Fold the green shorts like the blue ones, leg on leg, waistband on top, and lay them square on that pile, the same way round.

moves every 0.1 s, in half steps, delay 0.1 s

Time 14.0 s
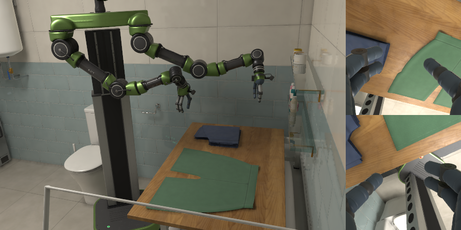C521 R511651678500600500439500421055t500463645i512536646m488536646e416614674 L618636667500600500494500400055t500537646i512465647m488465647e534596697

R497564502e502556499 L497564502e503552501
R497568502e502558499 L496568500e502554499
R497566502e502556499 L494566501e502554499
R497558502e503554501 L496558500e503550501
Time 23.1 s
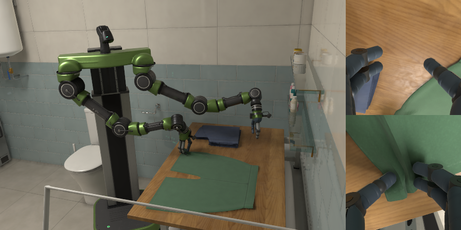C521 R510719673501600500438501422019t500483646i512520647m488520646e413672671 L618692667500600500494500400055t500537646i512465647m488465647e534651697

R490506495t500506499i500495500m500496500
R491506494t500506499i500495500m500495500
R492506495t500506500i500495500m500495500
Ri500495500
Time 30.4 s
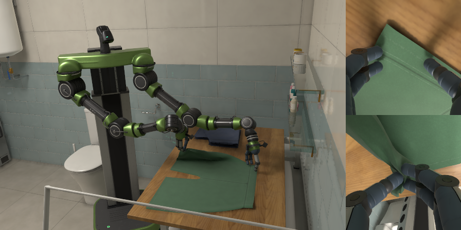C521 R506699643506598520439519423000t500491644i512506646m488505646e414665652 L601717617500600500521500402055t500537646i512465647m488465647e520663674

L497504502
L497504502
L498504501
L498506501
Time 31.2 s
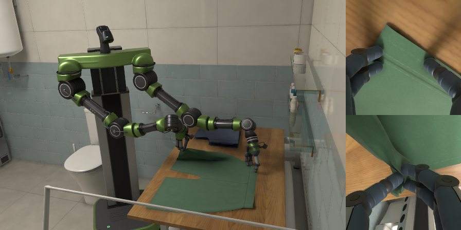C521 R506699643506598520439519423000t500491644i512506646m488505646e414665652 L602719617500600500521500402055t500537646i512465647m488464647e520663674

L497498502
hold
hold
hold
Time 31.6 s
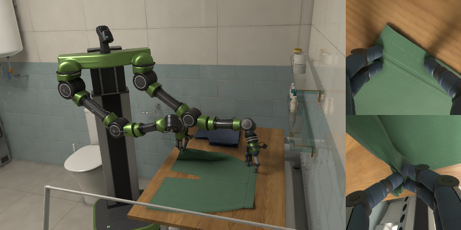C521 R506699643506598520439519423000t500491644i512506646m488505646e414665652 L602719617500600500521500402055t500537646i512464647m488464647e520663673

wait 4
L497502502
Lt500501500i500499500
L497504502
hold
Lm500499500
hold
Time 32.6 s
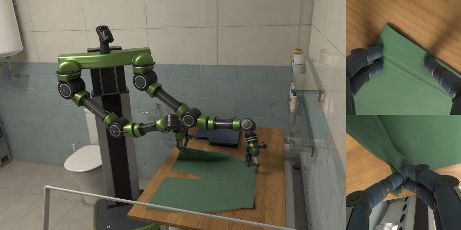C521 R506699643506598520439519423000t500491644i512506646m488505646e414665652 L601720617500600500521500402055t500537646i512464646m488464646e520662673

hold
L498504501t500495500i500504500m500505500
L497504499
L498504497t500495500i500505500
L499504494t500495500i500505500m500505500
L499504494t500495500m500505500
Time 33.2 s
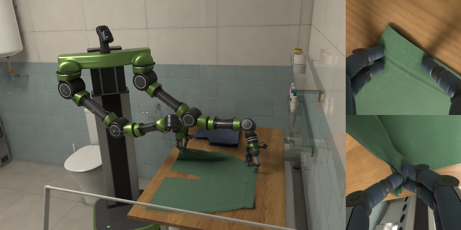C521 R506699643506598520439519423000t500491644i512506646m488505646e414665652 L602720617500600500521500402048t500532646i512468646m488468646e521662673

L499504494t500495500i500504500m500505500
L499506494t500495500i500504500m500505500
L498506492t500495500i500504500m500505500
L499504491t500494500i500504500m500505500
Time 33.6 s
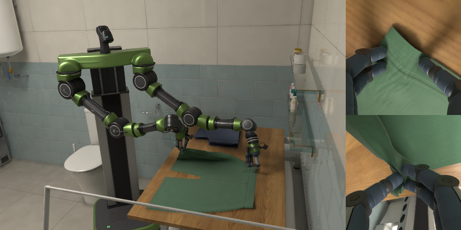C521 R506699643506598520439519423000t500491644i512506646m488505646e414665652 L602720615500600500521500402040t500528646i512471646m488471646e521660672

L499504491t500494499i500504500m500505500
L499506494t500494499i500504500m500505500
L499504494t500495500i500504500m500505500
L499504494t500496500i500504500
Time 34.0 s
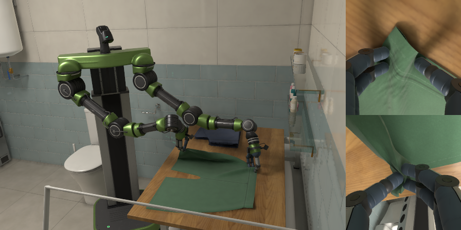C521 R506699643506598520439519423000t500491644i512506646m488505646e414665652 L602720614500600500521500402031t500522645i512474646m488474646e522659671

L499506494t500496500i500504500m500505500
L499506494t500495500
L498504492i500504500m500504500
L498504492t500495500m500504500
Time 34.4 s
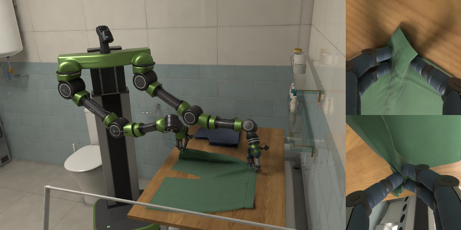C521 R506699643506598520439519423000t500491644i512506646m488505646e414665652 L603720613500600500521500402023t500517645i512478646m488477646e522657670

Lt500495500i500503501m500504500
L498506497t500495500i500503501m500504500
Lt500495500i500504500m500504500
L497506499t500495500i500505500m500504500
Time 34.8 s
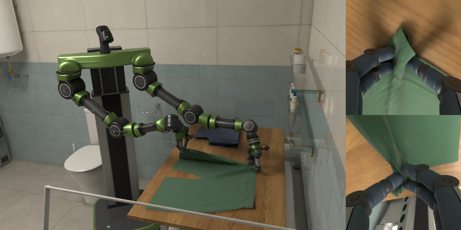C521 R506699643506598520439519423000t500491644i512506646m488505646e414665652 L603720612500600500521500402014t500512646i512481646m488481646e523656670

L496504500t500495500m500504500
Lt500495500i500504500m500504500
L497506502t500494499i500504500m500504500
Lt500494499i500504500m500505500
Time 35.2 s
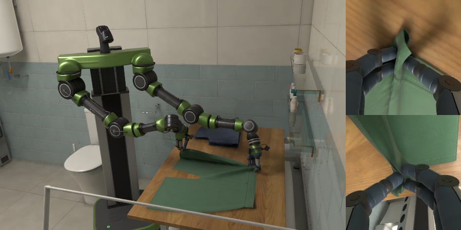C521 R506699643506598520439519423000t500491644i512506646m488505646e414665652 L603720611500600500521500402006t500507646i512484646m488483646e523656670

Lt500499499i500505500
Lm500505500
Lt500497499i500501500m500501500
Lt500486494i500508497m500509497
Lt500476487i500516493m500516493
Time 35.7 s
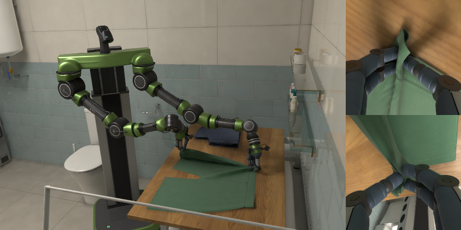C521 R506699643506598520439519423000t500491644i512506646m488505646e414665652 L603720612500600500521500402004t500506646i512486647m488485647e523656670

Lt500472482i500521490m500522490
Lm500521490
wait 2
R495494496 L495500499499502498500
R495490491 L493496497
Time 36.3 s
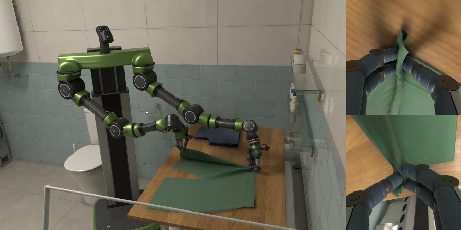C521 R506699643506598520439519423000t500491644i512506646m488505646e414665652 L603720611500600500520500402002t500505645i512486646m488486646e523656670

R493484485501500497500 L491492494
R492482484 L490486492501502497500
R489480481 L489482490500504496500
R487478480501500497500 L491478489500504496500
